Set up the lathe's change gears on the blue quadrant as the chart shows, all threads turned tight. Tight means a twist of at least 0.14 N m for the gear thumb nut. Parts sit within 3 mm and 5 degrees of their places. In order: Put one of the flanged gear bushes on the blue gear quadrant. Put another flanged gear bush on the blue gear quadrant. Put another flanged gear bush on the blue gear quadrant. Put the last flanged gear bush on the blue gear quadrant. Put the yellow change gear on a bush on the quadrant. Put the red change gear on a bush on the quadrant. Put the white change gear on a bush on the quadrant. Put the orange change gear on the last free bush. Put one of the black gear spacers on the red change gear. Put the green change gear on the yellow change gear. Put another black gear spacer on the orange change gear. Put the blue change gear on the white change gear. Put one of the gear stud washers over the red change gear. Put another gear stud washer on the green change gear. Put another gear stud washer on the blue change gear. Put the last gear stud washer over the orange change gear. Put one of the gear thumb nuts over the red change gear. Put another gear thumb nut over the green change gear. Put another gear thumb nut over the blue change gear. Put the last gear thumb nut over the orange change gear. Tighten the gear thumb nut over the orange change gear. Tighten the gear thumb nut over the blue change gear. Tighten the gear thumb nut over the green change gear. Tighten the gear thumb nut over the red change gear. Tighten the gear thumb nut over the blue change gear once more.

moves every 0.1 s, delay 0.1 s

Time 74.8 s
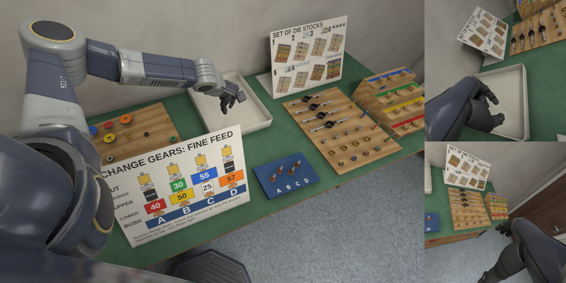C555 R632566285500600500540500592096t515488623i521606624m504606625r487607622l472604602e624568205 L511631382500600500441500420009t515471625i515436626m507457574r490460566l478461560e428548335 E524556

L446506505500501500500e467498481
L447507503500501500500
L447508502
L447510501
L447511500e474512476
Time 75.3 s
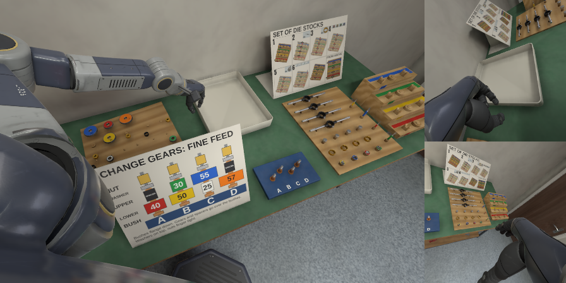C555 R632566285500600500540500592096t515488623i521606624m504606625r487607622l472604602e624568205 L482634385500600500439500421009t515471625i515436626m507457574r490460566l478461560e409548323 E524556

L447512499e476512476
L448513499500499500500e477518473
L448513497500498500500e479521472
L448514496500498501500
L448514496500497501500
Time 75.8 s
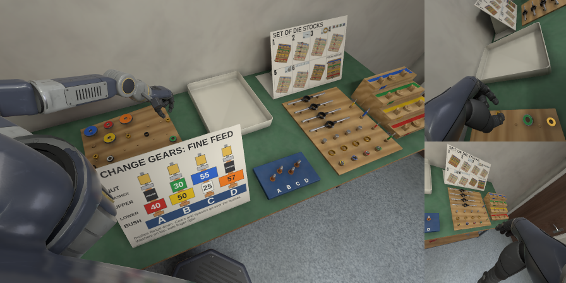C555 R632566286500600500540500592096t515488623i521606624m504606625r487607622l472604602e624568205 L454641385501600500441500419009t515471625i515436626m507457574r490460566l478461560e396556308 E524556

L449515495500497500500
L449515494500497500500e492522476
L449515494500496500500e494517477
L449515494500495501500
L449516493500494501500
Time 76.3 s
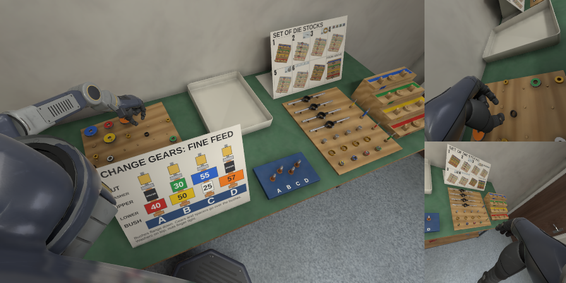C555 R632566286500600500540500592096t515488623i521606624m504606625r487607622l472604602e624568205 L426650383501600500446500416009t515471625i515436626m507457574r490460566l478461560e390569294 E524556

L449516493500493500500
L450515493500493500500e501514489
L457513494500494500500e502509494
L465510495500494501500
L475507496500495501500
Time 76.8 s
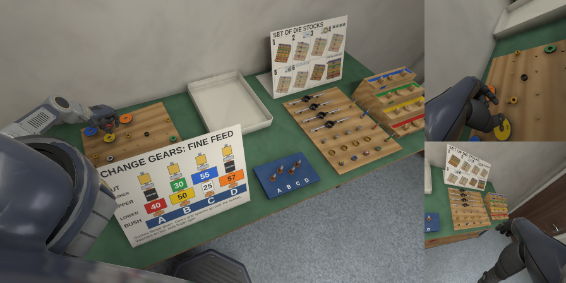C555 R632566286500600500540500592096t515488623i521606624m504606625r487607622l472604602e625568205 L399658379501600500456500410009t515471625i515436626m507457574r490460566l478461560e390577286 E524556

L483504497500497500500
L491501498501498500500
hold
hold
hold
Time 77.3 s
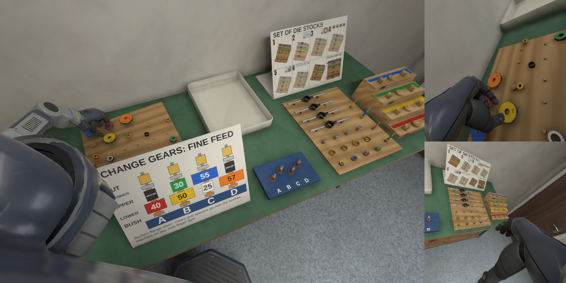C555 R632566286500600500540500592096t515488623i521606624m504606625r487607622l472604602e625568205 L391661378500600500462500408009t515471625i515436626m507457574r490460566l478461560e390580285 E524556

hold
hold
L502500499
hold
hold
hold
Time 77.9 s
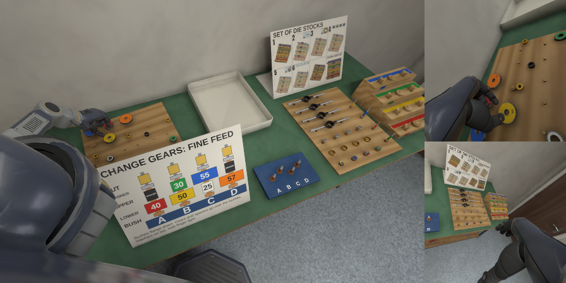C555 R632566286500600500540500592096t515488623i521606624m504606625r487607622l472604602e625568205 L391661378500600500462500408009t515471625i515436626m507457574r490460566l478461560e390580285 E524556

L500501499t500507500i500492500
L500502499t500516500i500484500
L500503499t500519500i500481500
L500503499
L500503499
L500502499
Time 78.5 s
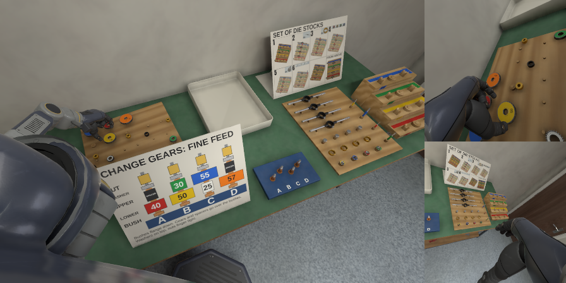C555 R632566286500600500540500592096t515488623i521606624m504606625r487607622l472604602e625568205 L391662378500600500462500408037t515489625i515417626m506457574r490460566l478461560e391581286 E524556

L500502499
L499503499
L499503499
L500503499
L500503499
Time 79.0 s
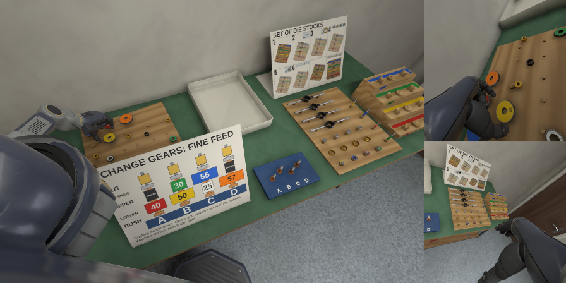C555 R632566286500600500540500592096t515488623i521606624m504606625r487607622l472604602e625568205 L391664378500600500462500408040t515491625i515415626m506457574r490460566l478461560e392582286 E524556

L500503499
L500502498
L500502498
L500503499
L500503499500501500500
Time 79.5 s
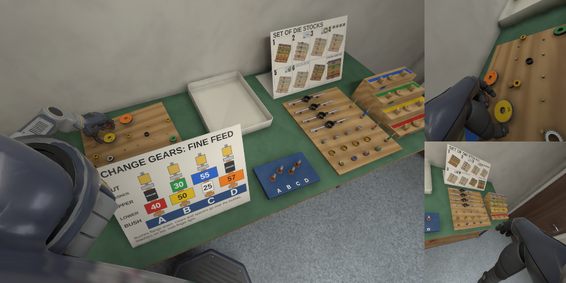C555 R632566286500600500540500592096t515488623i521606624m504606625r487607622l472604602e625568205 L391666378500600500462500408040t515491625i515415626m506457574r490460566l478461560e392583286 E524556

L500503499
L500503499
L500506499
L500509499
L500508499
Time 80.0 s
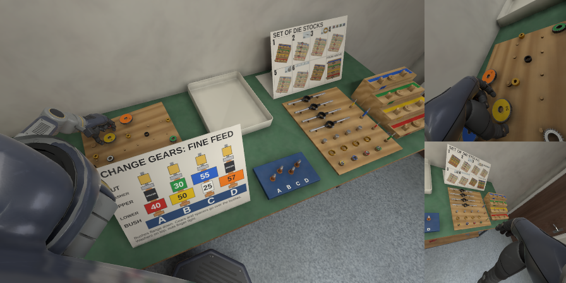C555 R632566286500600500540500592096t515488623i521606624m504606625r487607622l472604602e625568205 L391669378500600500461500408040t515491625i515415626m506457574r490460566l478461560e394585287 E524556

L500505499
hold
hold
hold
Lt500496500i500504500
hold
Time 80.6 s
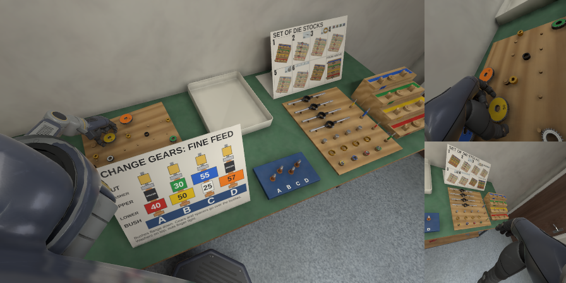C555 R632566286500600500540500592096t515488623i521606624m504606625r487607622l472604602e625568205 L391671378500600500461500408040t515491625i515416626m506457574r490460566l478461560e395587288 E524556

Li500504500
Lt500497500i500505500
Lt500497500i500505500
Lt500497500i500505500
Lt500496500i499500500
Lt500496500i500499500
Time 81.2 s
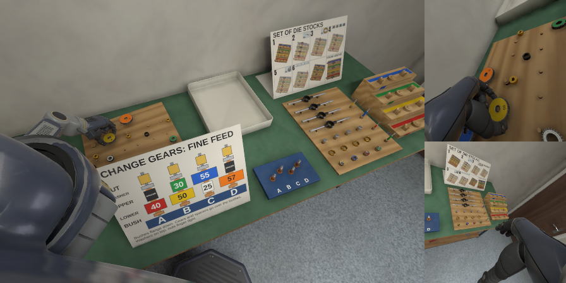C555 R632566286500600500540500592096t515488623i521606624m504606625r487607622l472604602e625568205 L391671378500600500461500408031t515486625i515423626m506457574r490460566l478461560e395587288 E524556

Lt500497499i500505499
Lt500493499i501512498m500500498r500500498l501499498
Lt501488498i502517497m500500497r500500497
Lt501486498m500500497r500500497l501500497
L500496499t501485497i502515497m500500497r500500497l501500497
L500489499m500500497r500500497e494489500
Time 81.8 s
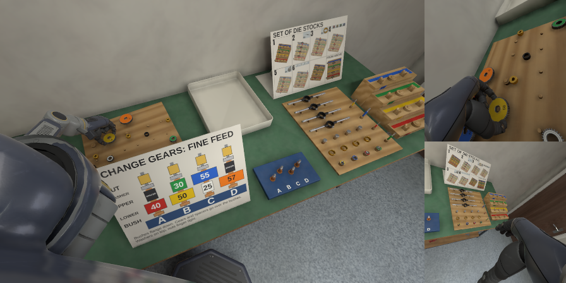C555 R632566286500600500540500592096t515488623i521606624m504606625r487607622l472604602e625568205 L391671378500600500461500408028t515484624i516425625m507457571r490460563l479461557e395587288 E524556

L502481500t501486498i501515497m500500497r500500497l500500498e491484498
L507473501500501500500m500500497r500500497l500500498
L519471503500503500500
L535476506500505500500t501485498m500500497r500499498l500499498
L546481509500506500500
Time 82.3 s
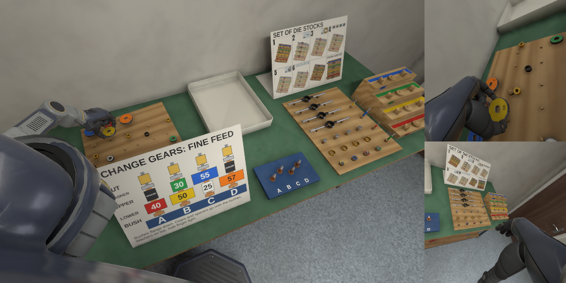C555 R632566286500600500540500592096t515488623i521606624m504606625r487607622l472604602e625568205 L397660380500600500458500409028t515484624i515426625m507457566r490460559l479460553e391579286 E524556

L550484510500506500500e500485516
L550486510500506500500m500499498r500499499l500499499e502484521
L550487508500506500500e504485523
L549487507500506500500e505485521
L550487507500505499500m500499499r500499499l500499499e508485525
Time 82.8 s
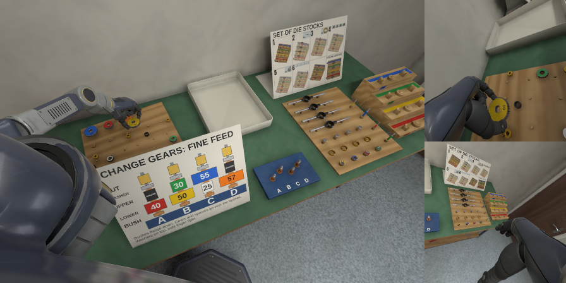C555 R632566286500600500540500592096t515488623i521606624m504606625r487607622l472604602e624568205 L424652385499600500448500414028t515484624i515426625m507456563r490459557l478459552e390571294 E524556

L550488507500504499500
L550487506500504500500
L550487506500504500500e516483529
L550488505500503500500e518481529
L551488504501502500500e521482529
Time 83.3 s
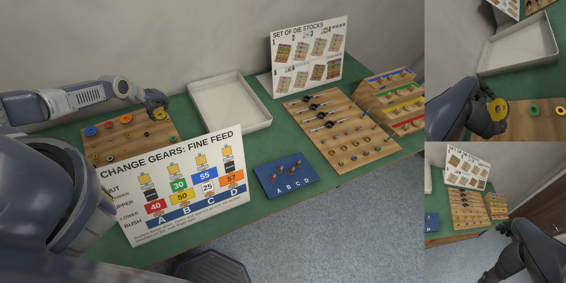C555 R632566286500600500540500592096t515488623i521606624m504606625r487607622l472604602e624568205 L451646389500600499441499419029t515484624i515426625m507455562r490458556l478458551e396562309 E524556

L551488503501502500500e525483530
L550488502500502499500e527483528
L550488501
L550488501
L551489499
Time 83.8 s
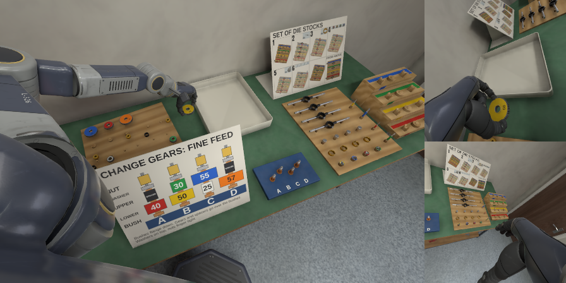C555 R632567286500600500540500592096t515488623i521606624m504606625r487607622l472604602e624569205 L479641391500600499439500421029t515484624i515426625m507455562r490458556l478458551e410553324 E524556

L550489498501499500500e536489522
L550489496501498500500e538488520
L551489494500497500500e537494517
L550490492500497500500e538498515
L549492489500496500500t500485498r499499499e537498512
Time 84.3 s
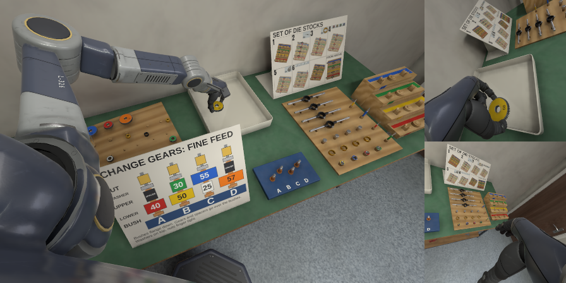C555 R632566285500600500540500592096t515488623i521606624m504606625r487607622l472604602e624569205 L507635390500600500441499419029t515484624i515426625m507455562r490458556l478458551e428547335 E524556

L549493486500494500500e538500510
L548494482501493499500e541503509
L546498479501493500500e540503506
L544501474500492500500e541506504
L542504470500491500500e543510502
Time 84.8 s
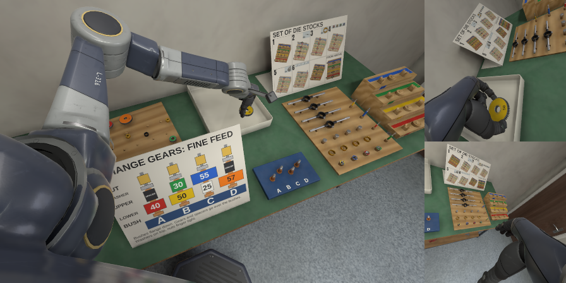C555 R632566285500600500540500592096t515488623i521606624m504606625r487607622l472604602e624568205 L534633381499600500451500413029t515484624i515426625m507455562r490457556l478458551e449547340 E524556

L538508467500491500500e541510499
L533512464500492499500e540511497
L528517461500493499500e537514495
L525520460500493500500
L521523460500494500500
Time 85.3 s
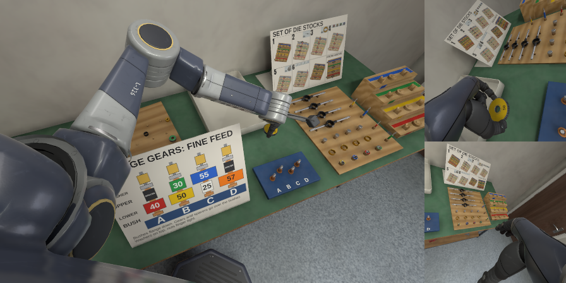C555 R632565285500600500540500592096t515488623i521606624m504606625r487607622l472604602e624567205 L553639362500600500465500406029t514484624i515426625m507455562r490457556l478458551e470551339 E524556

L519525460500496500500
L515526463500497500500e530519487
L511523469
L507517477
L504513484
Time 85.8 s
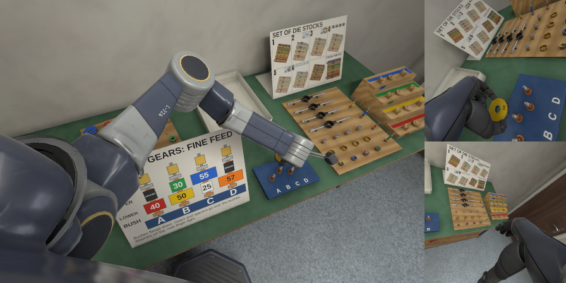C555 R632566286500600500540500592096t515488623i521606624m504606625r487607622l472604602e624568205 L562654343500600500471500404029t514484624i515426625m507455562r490457556l478458551e486563334 E524556

L502507491
hold
L499499499
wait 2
L499499499
hold
L498499499
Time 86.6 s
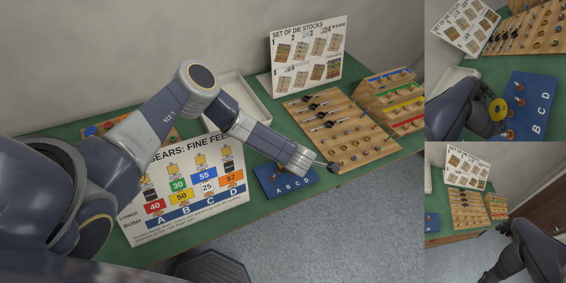C555 R632566286500600500540500592096t515488623i521606624m504606625r487607622l472604602e624568205 L564656340500600500471500404029t514484624i515426625m507455562r490457556l478458551e489566332 E524556

hold
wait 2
L499502500
L499506500
L499507500
L499506500
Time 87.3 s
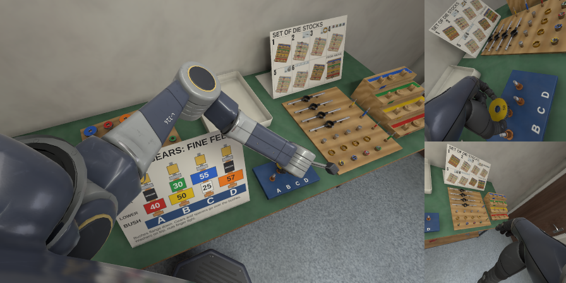C555 R632566286500600500540500592096t515488623i521606624m504606625r487607622l472604602e624568205 L564658340500600499471499404029t514484624i515426625m507455562r490457556l478458551e489567331 E524556

L498507499
L498507499e505503497
L499508500
L499509500
L498509499
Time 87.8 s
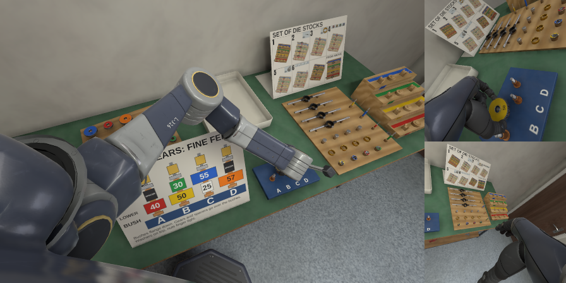C555 R632566286500600500540500592096t515488623i521606624m504606625r487607622l472604602e624568205 L564663340500600499471499404029t514484624i515426625m507455562r490457556l478458551e490569330 E524556

L498507499
L499506499
L499507499
L499508499
L498507499
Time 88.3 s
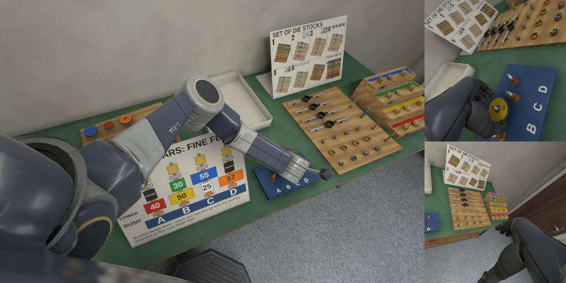C555 R632566286500600500540500592096t515488623i521606624m504606625r487607622l472604602e624568205 L564668340500600499471499404029t515484624i515425625m507455562r490457556l478458551e491573329 E524556

L498505500
L499503499
L499501499
hold
hold
Lt500493499i501508499
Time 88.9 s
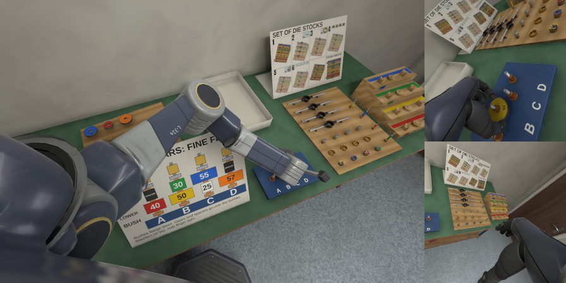C555 R632566286500600500540500592096t515488623i521606624m504606625r487607622l472604602e624568205 L564670340500600500471500404029t514484624i515425625m507455562r490457556l478458551e491575328 E524556

Lt500499500i500500501
Lt500501500i500498500
Lt500503500i500497500
Lt500504500i500497500
Lt500504500i500495500m500501503r500501502l500501501
Lt500502500i500494500m500501506r500502506l501503503
Lt501500500i500494500r500501504l501503504
Lm500500506r501502504l501501505
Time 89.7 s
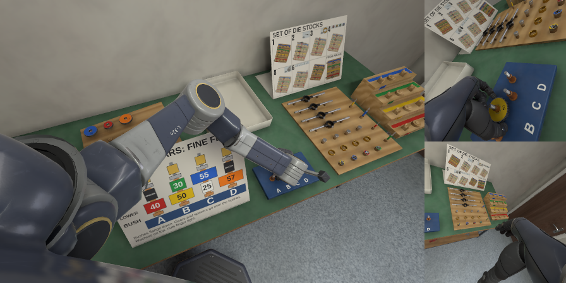C555 R632566286500600500540500592096t515488623i521606624m504606625r487607622l472604602e624568205 L564670340500600500471500404037t514489624i515419625m507456567r490459559l478460553e491575328 E524556

Lm500500506r500501505l500500503
L498497500m500501505
L498490500r500499503l500500502e500492503
L499480500i500501500r500500502e500486505
L499470500i500502500r500500501e498482507
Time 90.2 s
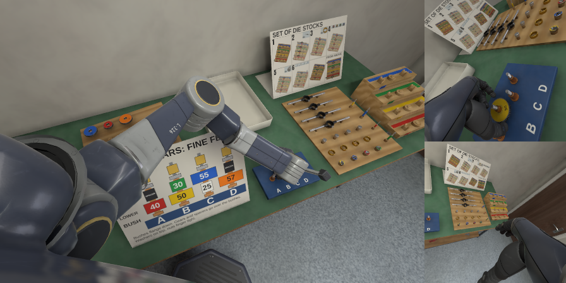C555 R632566286500600500540500592096t515488623i521606624m504606625r487607622l472604602e624568205 L564667340500600500471500404037t515488624i515416625m507457574r490460565l478461558e491573329 E524556

L497464507500499500500l501500501e494480509
L494462522500498500500l501500501e488479511
L490464534500498500500e483479512
L485469539500498500500e478480512
L479473540500497500500e475483511
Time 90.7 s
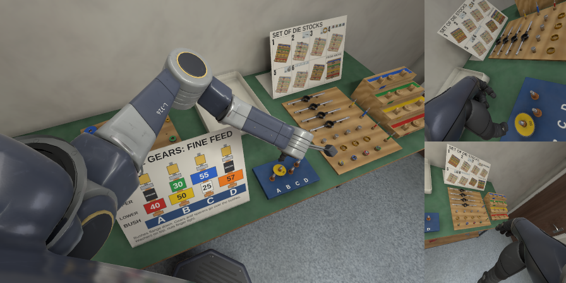C555 R632566286500600500540500592096t515488623i521606624m504606625r487607622l472604602e624568205 L561648351500600500474500404036t515488624i515418625m507457574r490460566l479461559e485562334 E524556

L474476539500497500500e473485510
L470479537500498500500e470487509
L466482535500498500500e470486508
L463484534500498500500e468488506
L460486532500498500500e467490504
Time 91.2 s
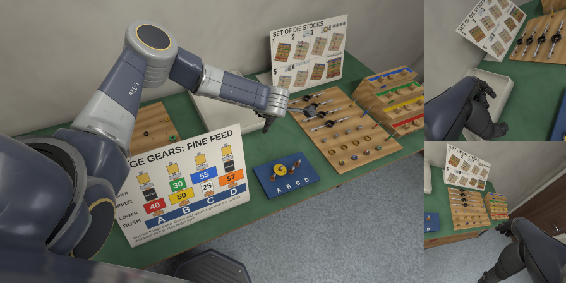C555 R632565285500600500540500592096t515488623i521606624m504606625r487607622l472604602e624568205 L546636372500600500478500402036t515488624i515418625m507457574r490460566l479461559e470552340 E524556

L457489529500498500500e465490502
L455492526500498500500e464491500
L453493524500498500500e466494499
L452495522500498500500e466496497
L451498519500498500500e466497495
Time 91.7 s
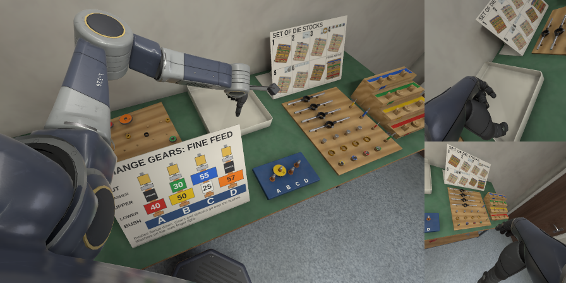C555 R632567285500600500540500592096t515488623i521606624m504606625r487607622l472604602e624569205 L522633387500600500482500402036t515488624i515418625m507457574r490460566l479461559e450548340 E524556

L450499517500498500500e467495493
L449499515500498500500e467494491
L449501513500498500500e468499490
L449502512500498500500e470499489
L448504510500498500500e471501488
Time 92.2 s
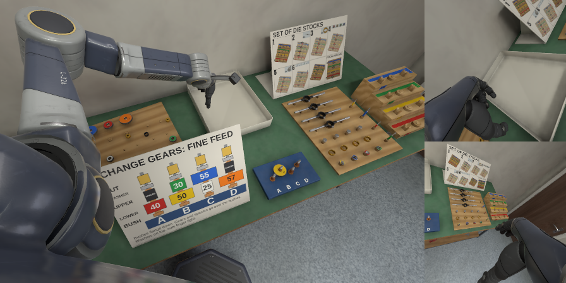C555 R632566285500600500540500592096t515488623i521606624m504606625r487607622l472604602e624568205 L495632396500600500485500401036t515488624i515418625m507457574r490460566l479461559e431545336 E524556

L448505509500497500500e473500487
L448506507e474501486
L449507506500498500500e475502485
L448508505500497500500e477503485
L448509503500497500500e479503485
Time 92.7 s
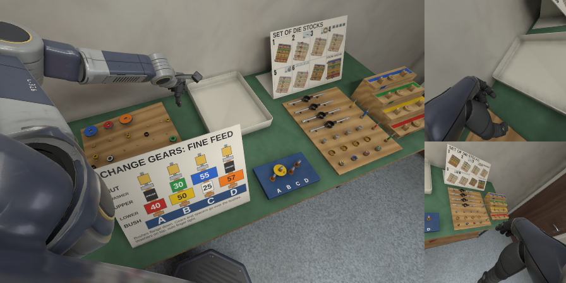C555 R632566285500600500540500592096t515488623i521606624m504606625r487607622l472604602e624568205 L467636400500600500489499401036t515488624i515418625m507457574r490460566l479461559e416545328 E524556

L448509502501497500500e481504486
L449510501501497500500
L449511500500496500500e480516483
L449513499500496500500
L449513498500496500500
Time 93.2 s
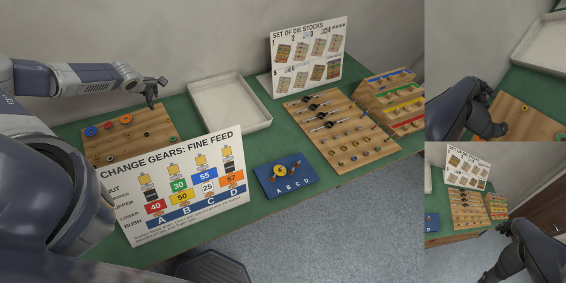C555 R632567286500600500540500592096t515488623i521606624m504606625r487607622l472604602e624569205 L439642402500600500496500400036t515488624i515418625m507457574r490460566l479461559e404549319 E524556

L450513497500496500500
L451514496500495500500
L451515495500495500500e491517488
L451516494500495500500e492518487
L451516493501494500500e493520487
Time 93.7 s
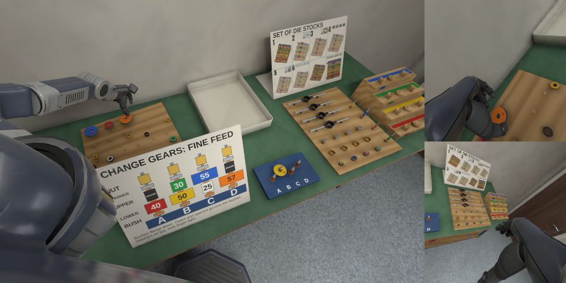C555 R632566286500600500540500592096t515488623i521606624m504606625r487607622l472604602e624568205 L412650400500600500505500400036t515488624i515418625m507457574r490460566l479461559e397557310 E524556

L451517493501494500500
L455517493500494501500
L463516492500494501500
L472511494500495500500
L481508495500497500500
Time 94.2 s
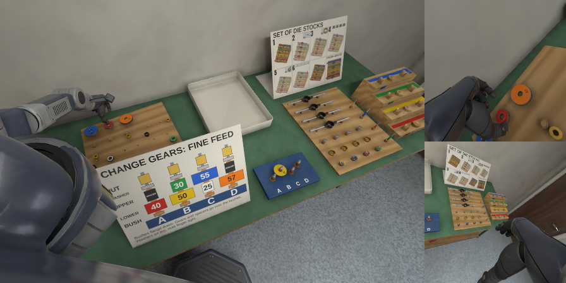C555 R632566286500600500540500592096t515488623i521606624m504606625r487607622l472604602e625568205 L389659396500600500516500401036t515488624i515418625m507457574r490460566l479461559e394569303 E524556

L489504497500498501500
L495501498
hold
hold
L501499499
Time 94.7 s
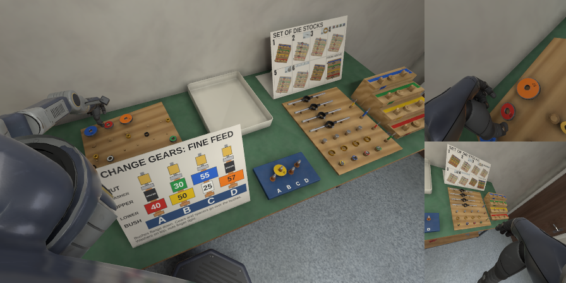C555 R632566286500600500540500592096t515488623i521606624m504606625r487607622l472604602e624568205 L384661396500600500518500402036t515488624i515418625m507457574r490460566l479461559e395573302 E524556

L501500499t500498500i500502500
L501506500t500496500i500504500
L502512500t500498500i500502500
L502514500501501499500t500495500i501505500
L501514500t500501500i500499500
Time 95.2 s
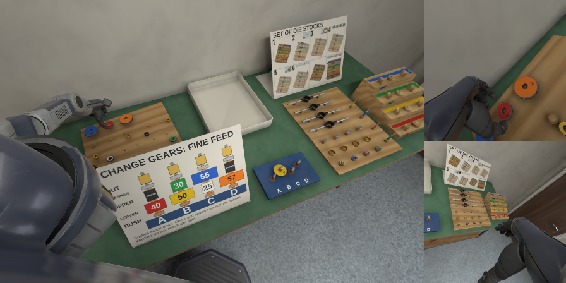C555 R632566286500600500540500592096t515488623i521606624m504606625r487607622l472604602e624568205 L385665396500600500518500402032t515486624i515421626m507457574r490460566l479461559e396575302 E524556

L500513499t500501500i500499500
L500511499
L500508499
L500505499
hold
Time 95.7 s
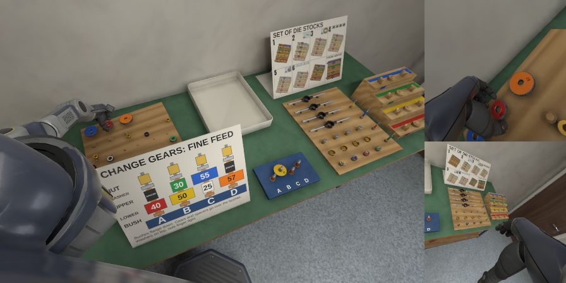C555 R632566286500600500540500592096t515488623i521606624m504606625r487607622l472604602e624568205 L385671396501600500517500402032t515486624i515421626m507457574r490460566l479461559e399582303 E524556

hold
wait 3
L501499499
hold
hold
hold
